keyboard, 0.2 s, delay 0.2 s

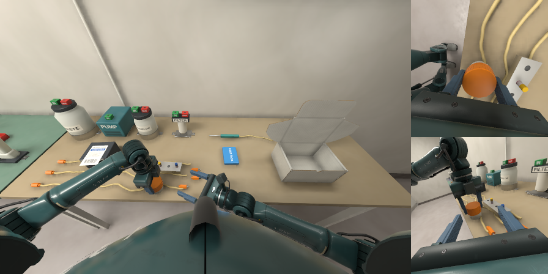R -67 480 242, -89 14 42, 43 -1 90, 80. L -217 543 272, 1 100 0, 1 0 100, 64. Base. Head 0 45. Camera 588, 0 70 71, 100 0 0

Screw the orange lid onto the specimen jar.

L> f3 e10 x9
